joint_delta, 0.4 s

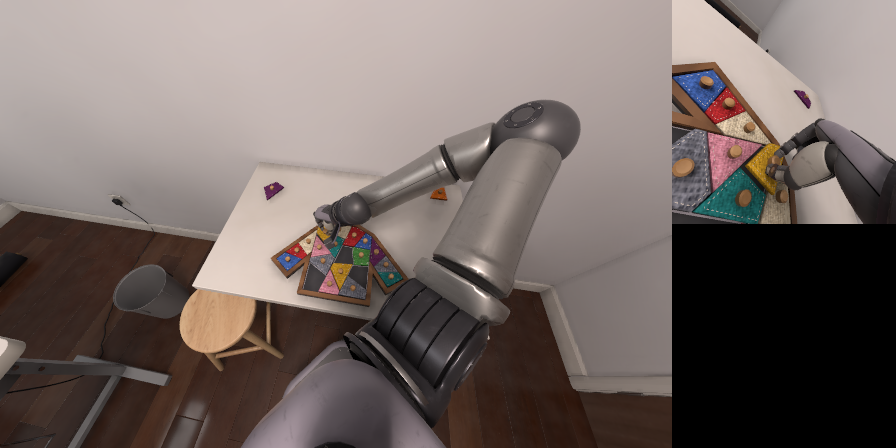R joints 160 62 -13 133 32 28 -94, 403 -255 46, 0 0 -100, 100 9 0, 4, tips 13 27 104, 13 49 106, 6 37 56, -8 35 50. Torso joints 721. Base. Head -40 55. Camera 105 -48 602, 43 -36 -82, -64 -77 0

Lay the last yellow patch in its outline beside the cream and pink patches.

R481512508490480491489496t500507498i501494498m500500500r500500500 B500500500 E501500
